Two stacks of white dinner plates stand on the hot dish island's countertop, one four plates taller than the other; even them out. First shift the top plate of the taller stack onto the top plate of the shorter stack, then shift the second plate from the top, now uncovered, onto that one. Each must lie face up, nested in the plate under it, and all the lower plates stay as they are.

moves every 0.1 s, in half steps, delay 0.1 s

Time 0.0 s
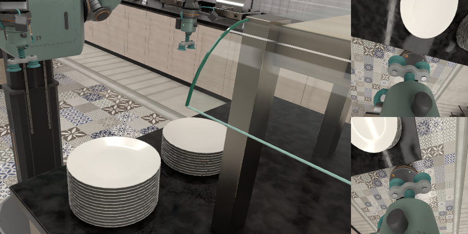C527 R412574447505600501429504430040e352492492 L516576536500600496430498429040e479501600

hold
R503502500490492494500 L500502497492510491500
R507506501474482485500 L498506493481524476500
R516510506462460480500 L495510485478548465500
R525516511455436484500 L490514472482578457500
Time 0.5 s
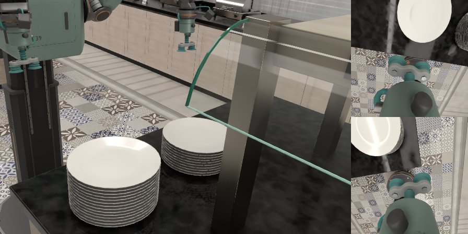C527 R414575447512599489436499423040e349491492 L516577534511599487421501438040e480500605

R535526509451424492500 L489522461490594451500
R543536506452422497500 L490530451497598449500
R549542505458422506500 L491534447504598453500
R549542505466422515500 L491536447516596458500
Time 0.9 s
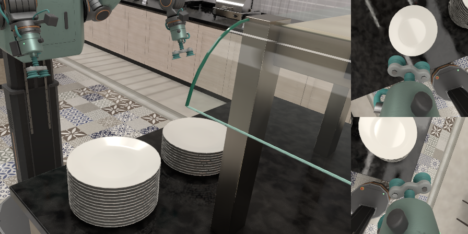C527 R421581450530590467486471406040e348489496 L513582526529590467405531501040e478497607

R546542508470424522500 L490536448523594462500
R545544510473424524500 L488536450527592463500
R543544509473424524500 L488538453527592463500
R542544507473424524500 L490538454527594463500
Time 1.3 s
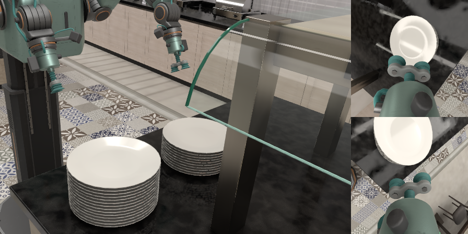C527 R432591451535588467543454423040e360492496 L511590515530587462441548565040e474499596

R540546509473426524500 L489538455527594463500
R540546509470426525500 L490538457529592461500
R537546509470424525500 L489538458529592461500
R536544508470424525500 L490536460527592460500
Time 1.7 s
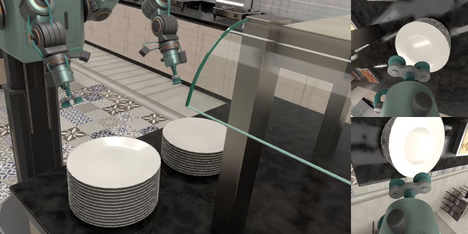C527 R440601453537587468583454469040e373497497 L508599505528588460511538592040e469503583

R534544506472426526500e559530517 L491536462527594463500
R532544506473426527500e558532519 L491536465529594464500
R529542507482424532500e552536514 L494534471536594471500
R524538506493422544500 L494532476548596478500
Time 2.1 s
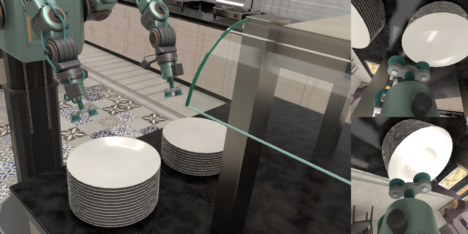C527 R448610454536589471592472528040e385504501 L506607497524589461575508565040e463510572

R517530502503426548500 L494526479553592491500
R513524501513432549500 L495520485552582501500
R509518502521446545500 L496514489550564512500
R506510502527464542500 L498510493548542518500
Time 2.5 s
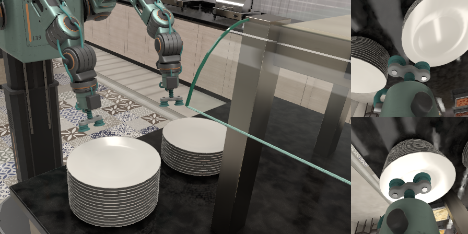C527 R451617455514599490569498572040e395514502 L505612493511598486599490506040e460522561

R503504503522482533500 L500506500534522516500
R500502500511494515500 L499502502516508509500
hold
hold
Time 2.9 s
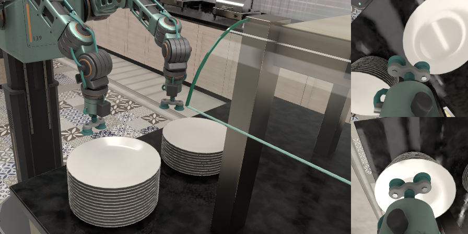C527 R452618454496600503560500580040e400524498 L506614492500600506599500489040e464537557

hold
hold
hold
R503502500 L504502498
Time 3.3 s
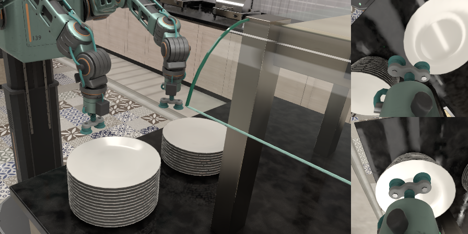C527 R452618455496600503560500580040e399524498 L505613492500600505599500490040e464537557

hold
hold
hold
hold
